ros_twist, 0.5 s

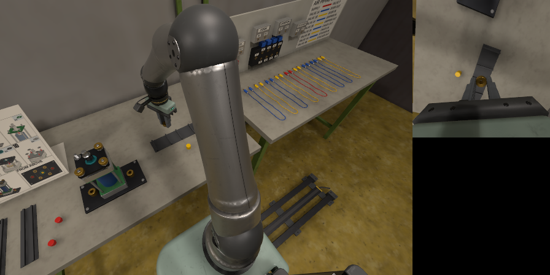R 524 -18 133, 1 0 -100, 91 42 1, 23. Base. Camera -3 110 678, 53 -33 -78, -53 -85 0

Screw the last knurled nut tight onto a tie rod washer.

twist: {linear: {x: -0.029, y: 0.206, z: 0.103}, angular: {x: 0.00, y: 0.00, z: 1.02}}
gripper: {position: 0.000}
cmd_vel: {linear: {x: 0.000, y: 0.000}, angular: {z: 0.000}}
